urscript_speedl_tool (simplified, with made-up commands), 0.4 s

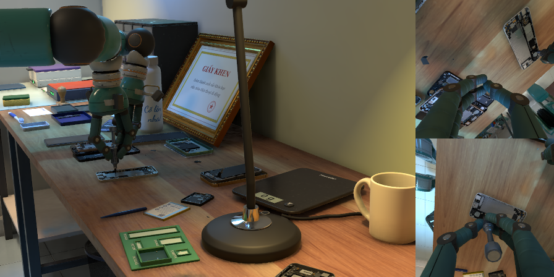R -216 332 1201, 1 100 0, 72 0 69, 3, tips 0 -9 145, 12 9 146, -12 13 145. L -214 337 1347, -20 95 -23, -33 -29 -90, 0, tips 0 6 145, 12 -4 146, -12 -3 146. Base. Camera 391, -1 25 97, 100 2 0

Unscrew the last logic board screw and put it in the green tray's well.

right: speedl(in_tool([-0.003, -0.005, 0.000, 0.02, 0.01, -1.14]), a=5)
right: rq_move(255)
right: set_thumb([0.000, 0.000, 0.000])
right: set_index([0.000, 0.000, 0.000])
right: set_middle([0.000, 0.000, 0.000])
left: speedl(in_tool([0.000, 0.000, 0.000, 0.00, 0.00, 0.00]), a=5)
left: rq_move(255)
left: set_thumb([0.000, 0.000, 0.000])
left: set_index([0.000, 0.000, 0.000])
left: set_middle([0.000, 0.000, 0.000])
set_base([0.000, 0.000, 0.000])
